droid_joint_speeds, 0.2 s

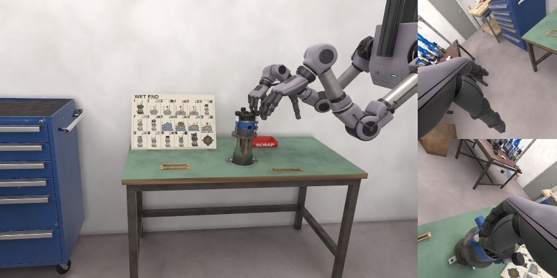R joints 19 26 108 48 -92 -24, 528 -323 287, 0 0 -100, 77 63 0, 20, tips 14 30 124, 22 64 125, 5 64 125, -11 40 62, -27 37 56. L joints 39 3 105 3 -107 1, 590 285 412, 0 0 -100, -100 0 0, 96, tips 15 12 123, 26 -105 124, 5 -106 125, -16 -106 122, -40 -102 103. Torso joints 518. Base. Camera 900 1314 653, -7 -95 -30, -100 6 4

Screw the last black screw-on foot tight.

[-0.19, -0.64, 0.33, -1.73, -0.01, 1.43, 0.95, 0.004, 0.011, -0.003, 0.000, 0.000, -0.005, 0.000, 0.000, 0.000, 0.000, 0.000, -0.008, 0.000, 0.000, -0.008, 0.00, 0.00, 0.00, 0.00, 0.00, 0.00, 0.00, 0.000, 0.000, 0.000, 0.000, 0.000, 0.000, 0.000, 0.000, 0.000, 0.000, 0.000, 0.000, 0.000, 0.000, 0.000, 0.000, 0.000, 0.000, 0.00]
